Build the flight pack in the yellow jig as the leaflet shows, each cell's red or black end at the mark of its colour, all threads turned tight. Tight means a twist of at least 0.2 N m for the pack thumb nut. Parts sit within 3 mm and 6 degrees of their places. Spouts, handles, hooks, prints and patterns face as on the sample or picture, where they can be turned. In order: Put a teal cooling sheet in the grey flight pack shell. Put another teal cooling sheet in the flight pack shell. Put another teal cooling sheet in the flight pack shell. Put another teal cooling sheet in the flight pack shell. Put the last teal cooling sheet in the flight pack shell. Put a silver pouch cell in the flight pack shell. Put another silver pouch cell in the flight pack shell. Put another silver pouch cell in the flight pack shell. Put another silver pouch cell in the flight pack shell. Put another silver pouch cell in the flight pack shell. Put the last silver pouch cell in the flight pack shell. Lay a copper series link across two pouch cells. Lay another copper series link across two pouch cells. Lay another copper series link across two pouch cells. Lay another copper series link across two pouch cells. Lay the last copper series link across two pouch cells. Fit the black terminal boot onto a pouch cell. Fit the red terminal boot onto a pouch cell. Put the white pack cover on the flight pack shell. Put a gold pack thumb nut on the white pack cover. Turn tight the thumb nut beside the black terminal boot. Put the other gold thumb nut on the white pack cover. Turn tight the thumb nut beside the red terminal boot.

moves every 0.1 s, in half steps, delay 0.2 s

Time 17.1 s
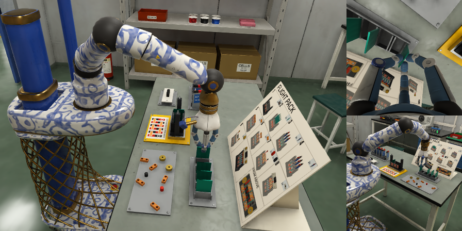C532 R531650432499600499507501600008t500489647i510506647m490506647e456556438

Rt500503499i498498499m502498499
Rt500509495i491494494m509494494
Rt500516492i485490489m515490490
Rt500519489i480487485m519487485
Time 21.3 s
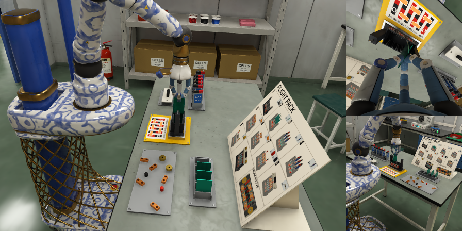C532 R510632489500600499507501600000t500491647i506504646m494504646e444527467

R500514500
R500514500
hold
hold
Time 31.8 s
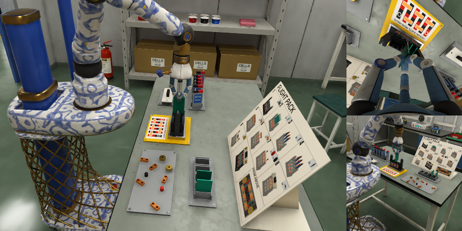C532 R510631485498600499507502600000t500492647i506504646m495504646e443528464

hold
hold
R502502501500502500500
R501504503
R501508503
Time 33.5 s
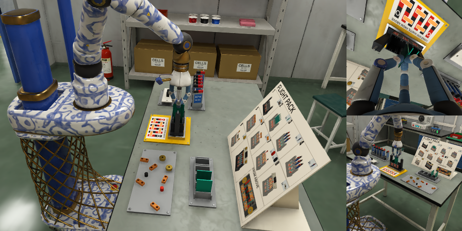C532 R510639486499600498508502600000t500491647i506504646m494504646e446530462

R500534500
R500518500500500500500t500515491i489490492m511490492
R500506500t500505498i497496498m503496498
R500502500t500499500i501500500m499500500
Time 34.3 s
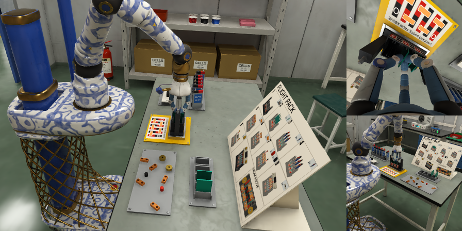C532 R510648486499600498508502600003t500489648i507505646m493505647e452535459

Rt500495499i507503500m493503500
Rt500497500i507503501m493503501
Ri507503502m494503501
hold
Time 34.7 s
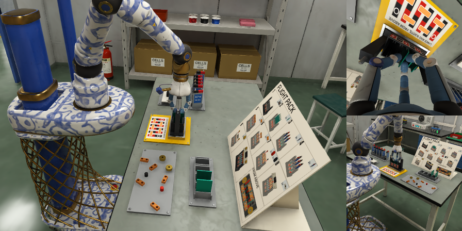C532 R510648485499600498508502600012t500484647i511506645m488507646e452535459

Ri504503502
hold
Ri502503501
Ri502504501m498502501
R499498502m499502501
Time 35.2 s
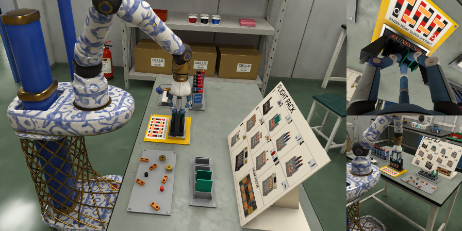C532 R510648485499600498508502600017t500484647i515507646m485507646e452535459

R499480502
R500458500t500499499i502505501m498503501e478482515
R503434488t500499500i501502501m500501501e463474516
R507418471t500499500i499499500m501500500
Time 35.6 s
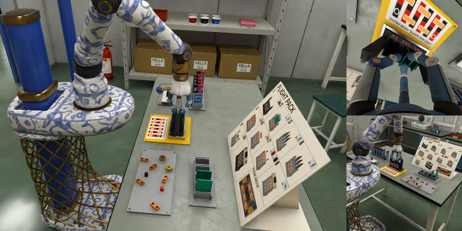C532 R510646485499600498508502600019t500484647i516509647m484509647e451534460

R511420443i498497499
R515436419m501499499
R520456401
R521472392e492518464
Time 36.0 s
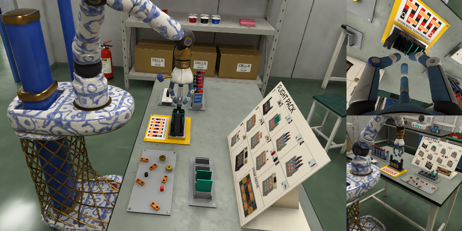C532 R511631479499600498508502600020t500483647i516510647m484510647e442529462

R522488390e502524461
R522496390500500500500e507530457
R523504388e509534453
R522508390e513538454
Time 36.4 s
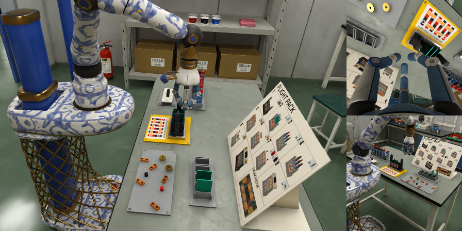C532 R515624458499600499508501600019t500483647i515509646m485509646e440533454

R522514390e516544453
R522518390498500499500e520548455
R522522390e523550458
R522526393e528554461
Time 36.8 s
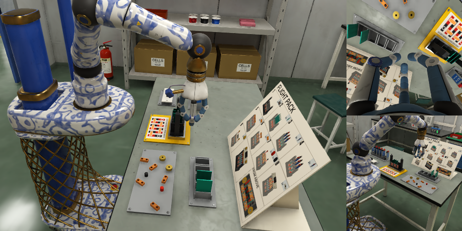C532 R520626435498600500508501600019t500483647i515509646m485509646e443541444

R521530394498500499500e531560463
R522534397e535566468
R521540402498500499500e537568472
R519542412e539566477
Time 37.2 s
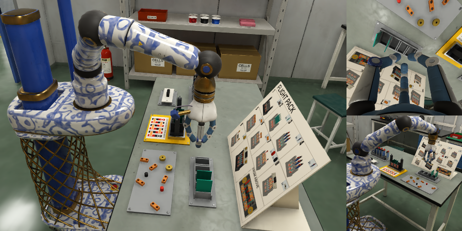C532 R525631412498600500508500600019t500483647i515509646m485509646e448553435

R514540438
R509532465
R504518486
hold
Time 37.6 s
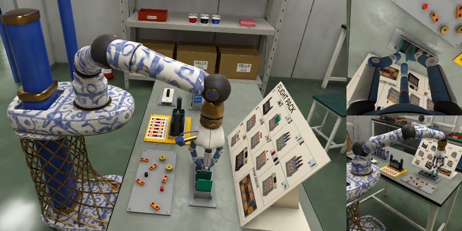C532 R528639396498600501508499600019t500483647i515509646m485509646e456567430

hold
R500500500
hold
R501506498
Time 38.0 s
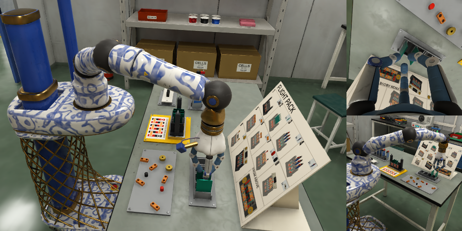C532 R529642393498600500508501600019t500483647i515509646m485509646e457569429

R503514499501502498500
R503528499
R500538500
R500532500
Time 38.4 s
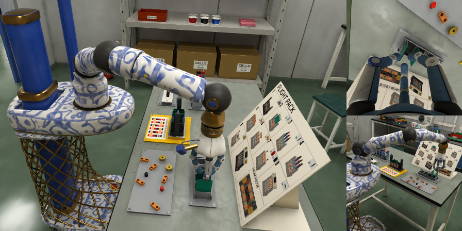C532 R529644393499600500508500600019t500483647i515509646m485509646e457570429

R500518500
R500506500
R500502500
hold
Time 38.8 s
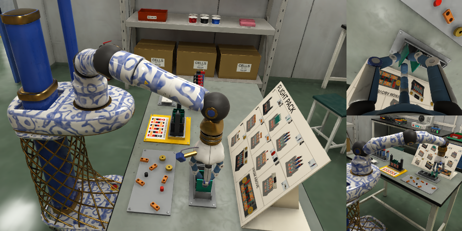C532 R529650393499600500508500600019t500483647i515509646m485509646e457572428

Rt500503500i498499500m502499500
Rt500505500i496498500m504498500
Rt500505500
Rt500505500i496498500m504497500
Rt500505500i496498500m504497500
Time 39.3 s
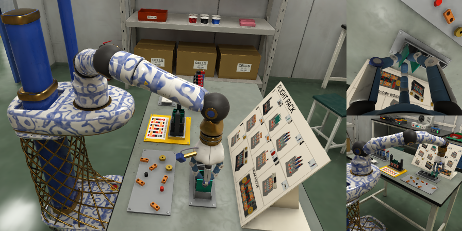C532 R529650393499600500508500600013t500486647i513508647m487508647e457572428

Rt500505500i496498500m504497500
Rt500501500i496497500m505497500
Rt500500499i500499499m505497499
Ri501500499m506496499
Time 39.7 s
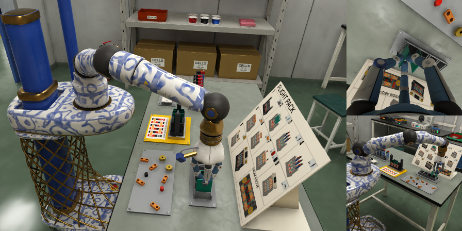C532 R529650393499600500508500600005t500490648i509506647m490506647e457572428

Rt500509496i493495496m507495496
Rt500515493i485491491m513491490
Rt500520490i479488487m518488485
R500498500t500518490m518488485
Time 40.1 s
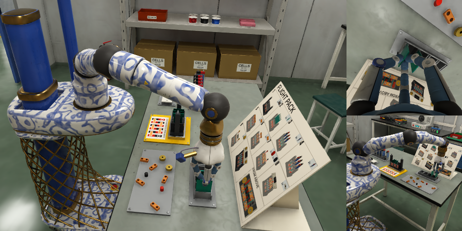C532 R529650393499600500508500600003t500489647i509505646m494504647e457572428

R500494500
R500488500m517488486
R500474500
R500462500
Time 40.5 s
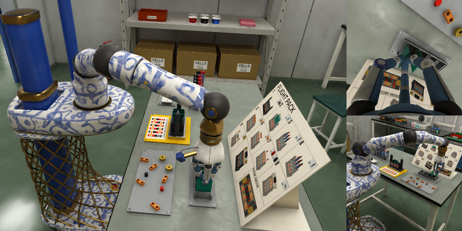C532 R529649393499600500508500600000t500492647i506505646m495505646e457572428

R499456502
R499458502
R500474500m518488486
R500490500
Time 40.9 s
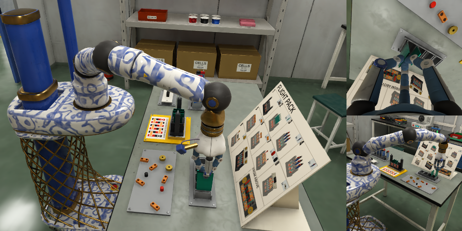C532 R529642393499600500509500600000t500492647i505505645m495505646e457570429

hold
hold
R499480504500502500500
R498460511500510500500
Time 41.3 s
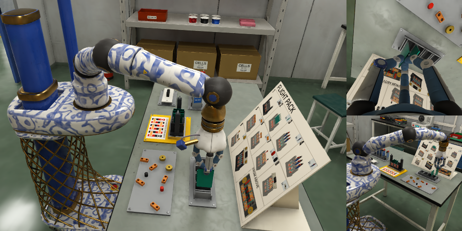C532 R529639393499600500509500600000t500492647i505505645m495505646e457568429

R493440533500534500500
R487432556500560500500
R483430577500582500500
R479438587502592501500
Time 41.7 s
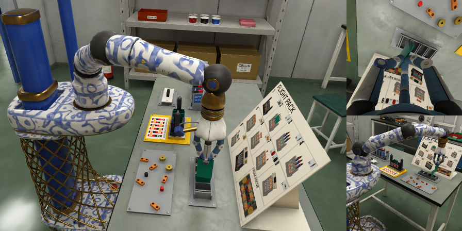C532 R528630397499600500525501597000t500492647i505505645m495505646e455564431

R479446591502598501500
R479452594502600501500
R478458596503602502500
R476462595504602501500e473448552
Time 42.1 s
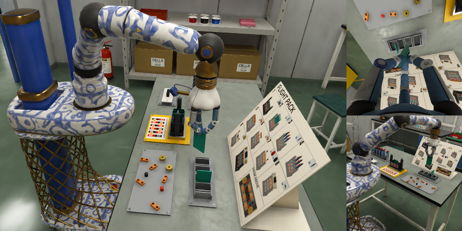C532 R524618415499600499579501561000t500492647i505505645m495505646e448547440

R477468593503602499500
R477472593502602501500
R478478596503602502500e478456562
R479482594503602499500e478462562
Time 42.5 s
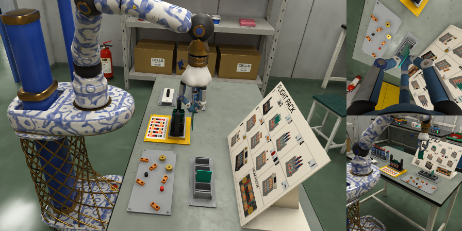C532 R520611431499600499600501501000t500492647i505505645m495505646e442535452

R477488593503602499500e478462570
R475496596503602499500e479468568
R476508595503600499500e481474562
R477522590503598499500e485480559
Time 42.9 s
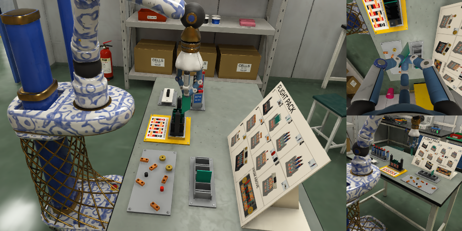C532 R514607454499600500568500427000t500492647i505505645m495505646e437526467

R480546582502588501500e497488546
R484570568502574501500
R490586541503548499500
R495588516503522499500e527516458
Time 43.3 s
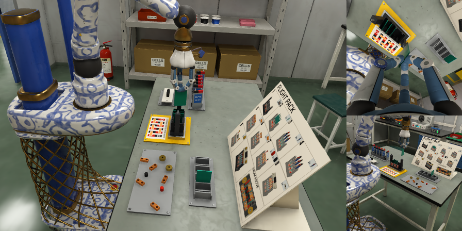C532 R510614472499600500508500400000t500492647i505505645m495505646e434521479

R499570504
R502548501
R500522500
hold
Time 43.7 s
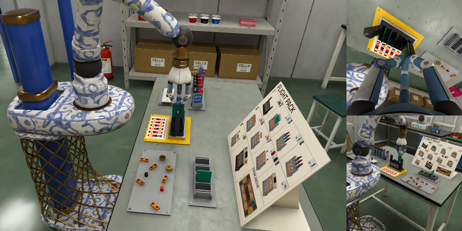C532 R509630476499600501492501400000t500492647i505505645m495505646e439524473

hold
R500500500
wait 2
R502502501
R502508501
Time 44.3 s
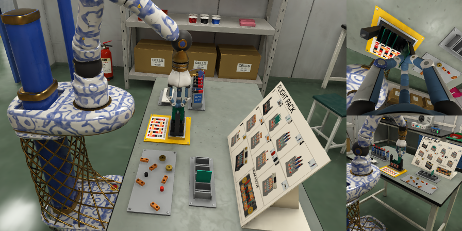C532 R509632476499600501493501400000t500492647i505505645m495505646e441525472

R500514500
R500516500
R500514500
R500508500
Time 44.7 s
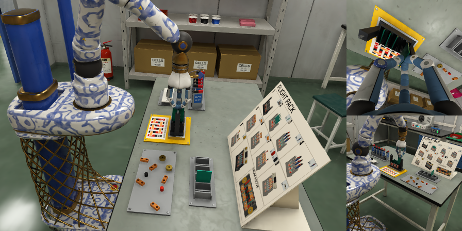C532 R509634476499600501493501400000t500492647i505505645m495505646e442525471

hold
hold
R500522500
R500544500e522522467
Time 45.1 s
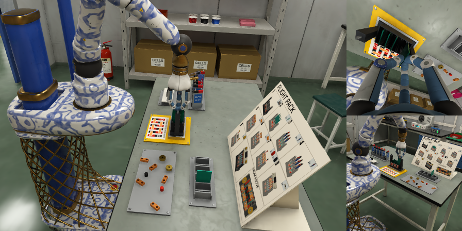C532 R509636476499600501493501400000t500492647i505505645m495505646e443526470

R500554500
R500548500e525526466
R500534500500500500500e518520473
R500520500t500513493i487491491m514491490e510514480
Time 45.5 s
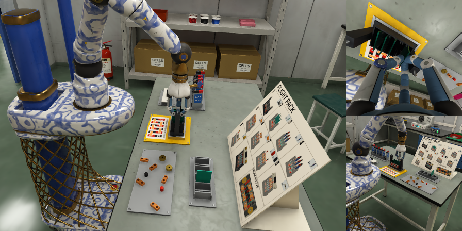C532 R509645476499600501493501400000t500492647i505505645m495505646e446529465

Rt500504498i495497497m505497497
Rt500499500i501500500m499500500
Rt500499500i501501500m499500500
Rt500498500i502501500m499500500
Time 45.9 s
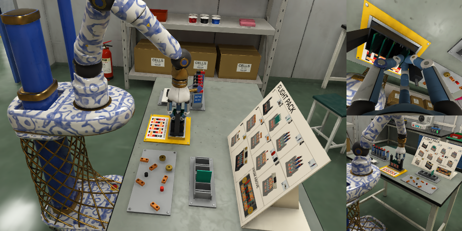C532 R509649476499600501493501400000t500491647i506505646m494505646e449532461

Rt500498499m498501499
Rt500495499i505502500m495502499
Rm493502499
Ri505501500m494502500
Ri503500501m497501501
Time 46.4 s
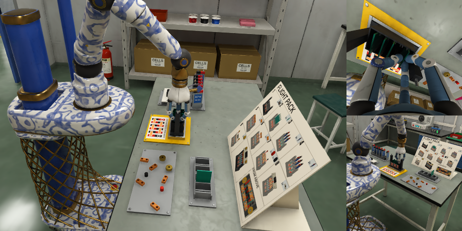C532 R509649476499600501493501400008t500487646i509507646m491507646e449532461

Ri502500501
hold
hold
R500480500
R500456500t500498500i502501500m499500500
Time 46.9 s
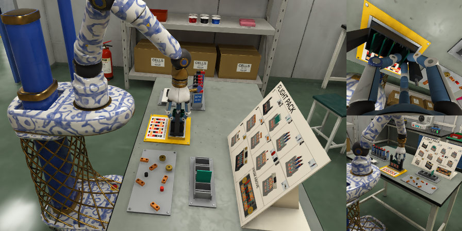C532 R509649476499600501493501400015t500484646i513508647m486508647e449532461

R498428499
R500410493
R509412468
R516424439
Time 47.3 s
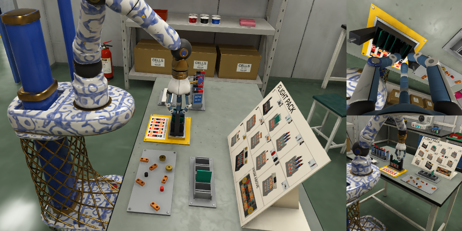C532 R509638476500600501493501400018t500483646i515509647m486508647e444529463

R524450413
R528474399
R531494391e518530450
R530504388
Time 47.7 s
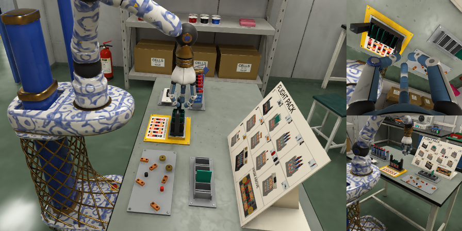C532 R512624462499600501493501400018t500483646i515509647m485508647e438527463

R529512390497500501500
R528518392
R528524392
R530528393e525562440
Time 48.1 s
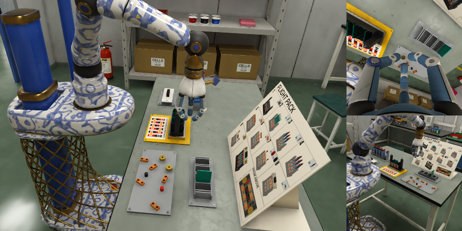C532 R519625439499600502493501400018t500482646i515509647m485508647e442535452

R529534394e527570441
R527540396e530572450
R526544405497500498500e529576452
R523546417e528572461
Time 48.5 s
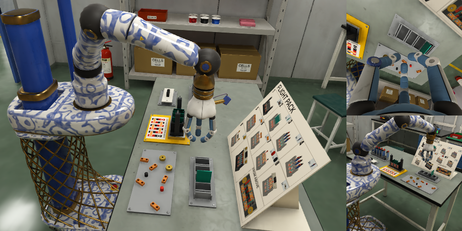C532 R525631417498600502493501400018t500482646i515509647m485508647e448548439

R515542441e523552477
R510536466e515534488
R504520486
R502508497
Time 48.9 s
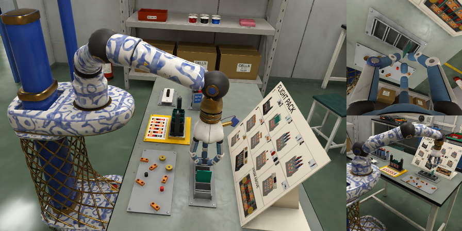C532 R529640402499600501493501400019t500482646i515509647m485508647e454562432

hold
hold
R501504498499500502500
R501512498
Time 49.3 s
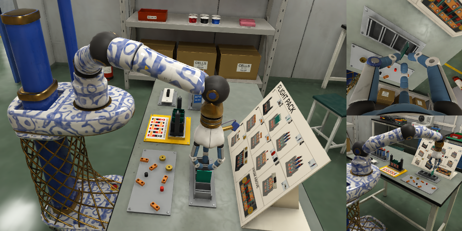C532 R529642401499600500493500400019t500482646i515509647m485508647e455564431

R501530498
R500540500
R500534500
R500518500
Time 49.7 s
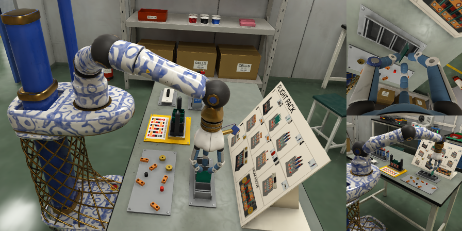C532 R529646401498600500493500400019t500482646i515509647m485508647e456566430

R500506500
hold
R500500500t500502500i497498500m502499500
Rt500504500i495497500m504498500
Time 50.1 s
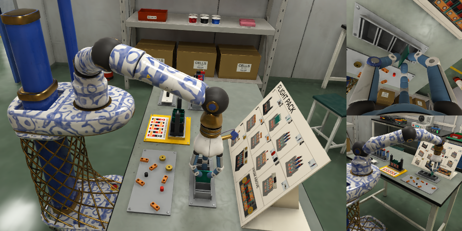C532 R529650401498600500493500400019t500482646i515509647m485508647e456568430

hold
Rt500504501i495497500m505497500
Rt500504501i495497500m505497500
Rt500505500i495497500
Rt500506500i495497500m505497500
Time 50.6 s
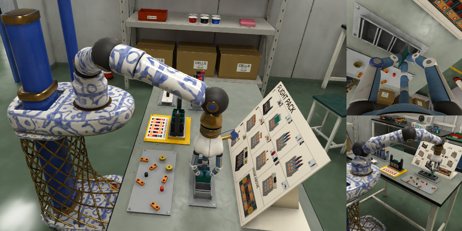C532 R529650401498600500493500400010t500486646i511506647m489506647e456568430

Rt500502499i498499499
Rt500507496i492494494m508495494
Rt500513492i484490488m515490488
Rt500517489i480488484m520488484
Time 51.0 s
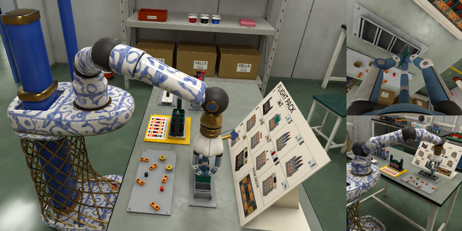C532 R529650401498600500493500400003t500489648i507505648m493505648e456568430

R500494500t500516491i481489486m519489486
R500488500t500516491
R500474500
R499462502i481488486
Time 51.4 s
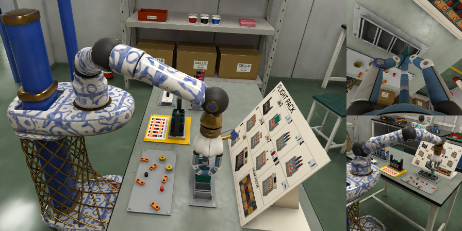C532 R529650401498600500493500400000t500491646i505504646m495504646e456568430

R499456502
R500458500
R500474500
R500490500
